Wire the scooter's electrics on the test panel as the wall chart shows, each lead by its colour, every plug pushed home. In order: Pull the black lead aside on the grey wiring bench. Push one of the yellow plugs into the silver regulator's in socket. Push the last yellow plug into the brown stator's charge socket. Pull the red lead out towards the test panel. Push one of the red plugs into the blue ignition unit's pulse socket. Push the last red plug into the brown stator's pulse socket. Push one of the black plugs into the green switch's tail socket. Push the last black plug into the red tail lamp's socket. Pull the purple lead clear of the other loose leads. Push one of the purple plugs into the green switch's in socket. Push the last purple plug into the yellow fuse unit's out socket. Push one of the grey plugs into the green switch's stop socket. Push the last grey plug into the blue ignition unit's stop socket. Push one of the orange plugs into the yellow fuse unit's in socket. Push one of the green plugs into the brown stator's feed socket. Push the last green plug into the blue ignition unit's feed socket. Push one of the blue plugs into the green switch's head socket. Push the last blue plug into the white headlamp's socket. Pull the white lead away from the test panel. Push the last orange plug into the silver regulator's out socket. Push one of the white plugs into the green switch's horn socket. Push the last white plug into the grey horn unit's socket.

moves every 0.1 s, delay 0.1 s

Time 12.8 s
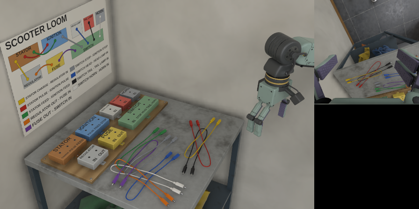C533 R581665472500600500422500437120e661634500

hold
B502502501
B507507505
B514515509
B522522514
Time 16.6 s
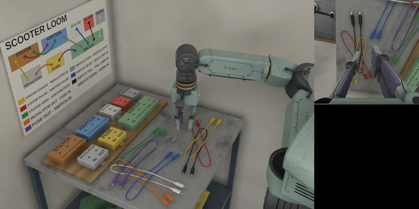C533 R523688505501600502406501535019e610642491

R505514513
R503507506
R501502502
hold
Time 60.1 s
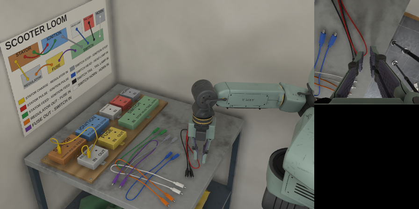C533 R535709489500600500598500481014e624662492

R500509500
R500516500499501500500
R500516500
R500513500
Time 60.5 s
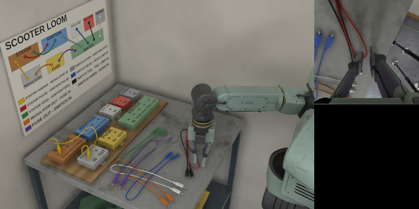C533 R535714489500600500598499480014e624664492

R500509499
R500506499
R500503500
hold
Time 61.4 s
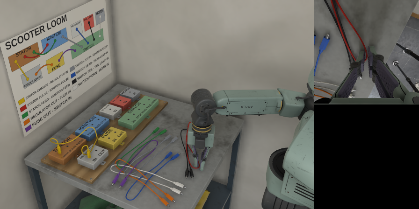C533 R535718488500600500598500480004e624666493

hold
hold
hold
hold
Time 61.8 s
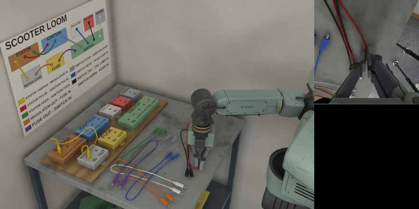C533 R535718488500600500598500480002e624666493

hold
R500486501
R500470501
R500458501501500502500
R500453503501500504500e506475491
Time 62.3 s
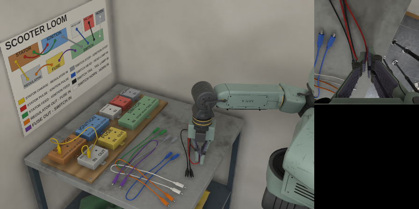C533 R535709489500600500598500480002e624662492

R500450505501500506500e509469486
R498449506501500507500
R498451507501500506500
R498451510501500506500
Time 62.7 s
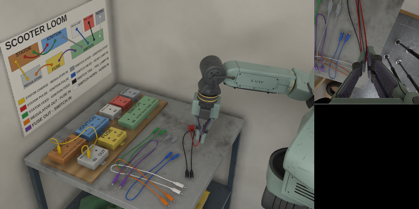C533 R534687491491600502598510480002e627651487

R497450511501500507500
R498451511501500507500
R498451511502500507500
R497450511502500507500
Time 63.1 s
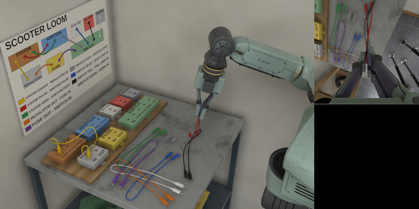C533 R533665496481598504596520480002e627645485

R497451511501500507500
R497454511501500506500e489489501
R497459509502500506500e486494505
R498464508501500505500e484497507
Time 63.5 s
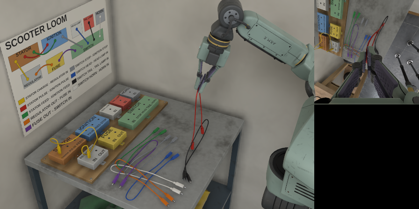C533 R532644500471596505594529481002e623639484

R498472507501500503500e486496505
R498480505501500502500
R499490502
R500497501
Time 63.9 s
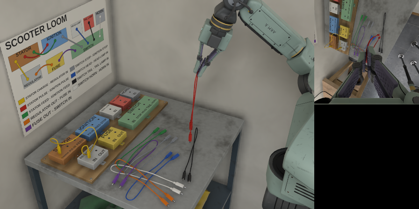C533 R531633502467594506592534481002e618637485

hold
hold
hold
hold
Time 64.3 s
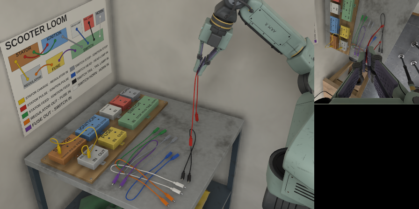C533 R531633503466594506592534481002e618636485

hold
hold
hold
hold
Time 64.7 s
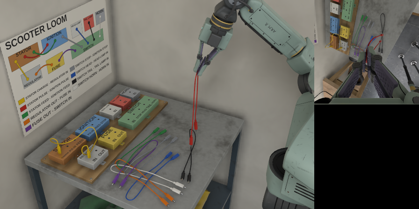C533 R531633503466594506592534481002e618636485

hold
hold
hold
hold
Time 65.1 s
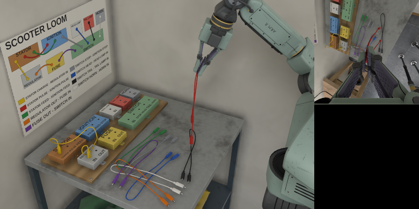C533 R531633503466594506592534481002e618636485

hold
hold
hold
hold
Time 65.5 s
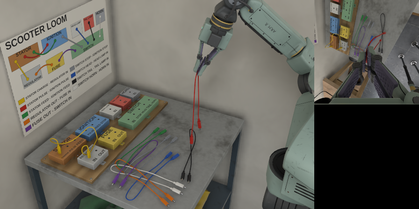C533 R531633503466594506592534481002e618636485

hold
hold
hold
hold
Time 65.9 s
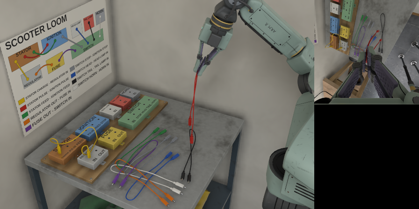C533 R531633503466594506592534481002e618636485

hold
hold
hold
hold
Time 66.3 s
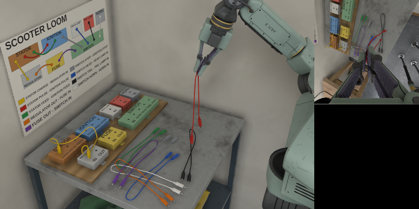C533 R531633503466594506592534481002e618636485

hold
hold
hold
hold
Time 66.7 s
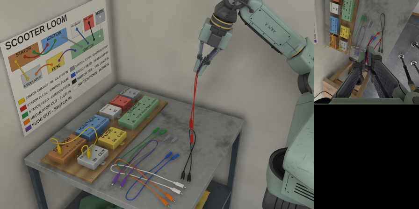C533 R531633503466594506592534481002e618636485

hold
hold
hold
hold
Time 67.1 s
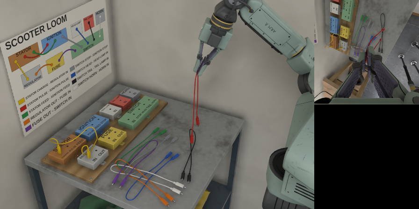C533 R531633503466594506592534481002e618636485

hold
hold
hold
hold
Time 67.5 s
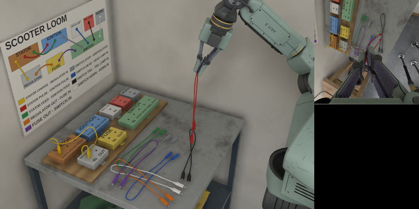C533 R531633503466594506592534481002e618636485

hold
hold
hold
hold
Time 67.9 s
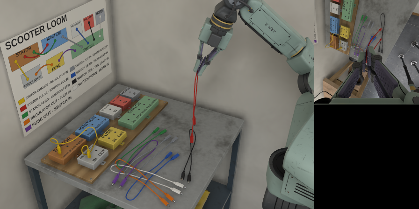C533 R531633503466594506592534481002e618636485

hold
hold
hold
hold
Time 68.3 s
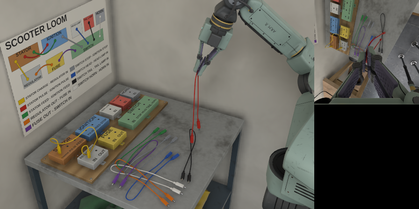C533 R531633503466594506592534481002e618636485

hold
hold
hold
hold
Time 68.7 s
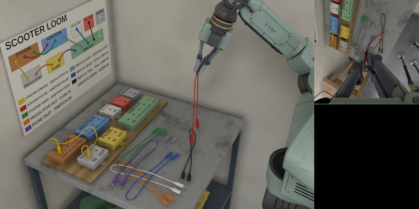C533 R531633503466594506592534481002e618636485

hold
hold
hold
hold
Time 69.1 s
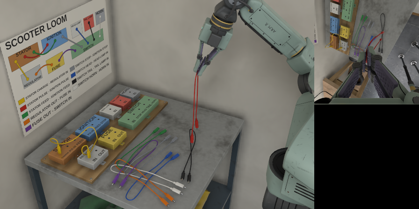C533 R531633503466594506592534481002e618636485

hold
hold
hold
R501500508502495500500
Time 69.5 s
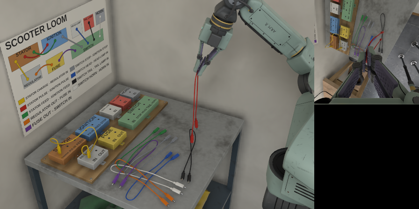C533 R531633503466594506592534481002e618636485

R501500517504490499500
R501501528506484498500e492503506
R502502536509479498500e494499502
R503504545511474498500e491502505
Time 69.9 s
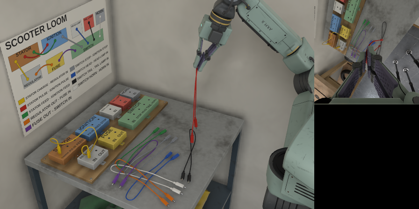C533 R532633512467594506594533501002e615637487

R503506554514469497500
R503509558515467496500
R503511559515467496500
R503513559515467496500
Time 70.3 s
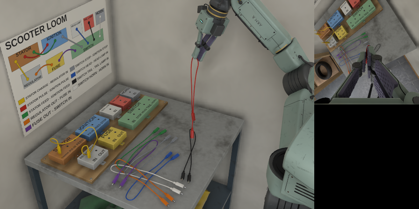C533 R533636535467594509583524549002e609639491

R503515557515468496500
R503514549513472496500
R503512540511477496500
R502510531509482497500
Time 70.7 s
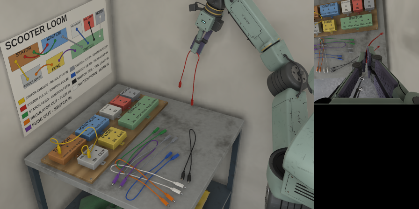C533 R534642558468594511553508584002e598641494

R500509522507487498500
R494513505
R486519490502498499500
R480526480500499498500
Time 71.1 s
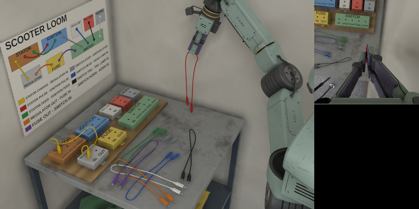C533 R532648563469594513540500592002e594642496

R476532475498500497500e512517504
R474535473497500496500e508511502
R473536472497500495500e501509503
R473536473497500494500
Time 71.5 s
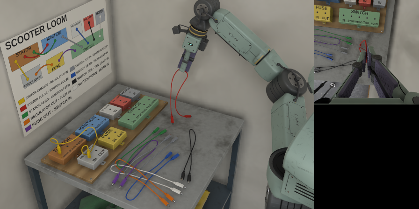C533 R522662553474596512539499592002e599649497

R472536473496500494500
R473534473496500494500e490500502
R473535473497500494500e490498501
R474534473497500494500
